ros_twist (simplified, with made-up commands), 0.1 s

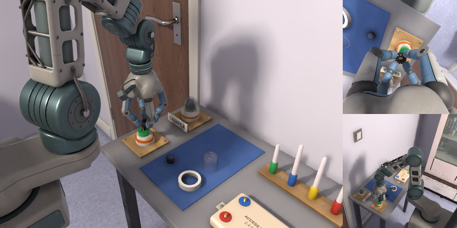R 472 45 90, 0 -1 -100, 38 92 0, 27, tips 0 -22 157, 25 0 158, 0 24 157, -21 0 157. Camera 75 -551 591, 52 64 -56, 75 -66 -4

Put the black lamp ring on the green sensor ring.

twist: {linear: {x: -0.014, y: 0.024, z: -0.016}, angular: {x: 0.01, y: 0.02, z: 0.28}}
gripper: {position: 0.012}
thumb: {thumb_x: 0.000, thumb_y: 0.000, thumb_z: 0.000}
index: {index_x: 0.000, index_y: 0.000, index_z: 0.000}
middle: {middle_x: 0.000, middle_y: 0.000, middle_z: 0.000}
ring: {ring_x: 0.000, ring_y: 0.000, ring_z: 0.000}
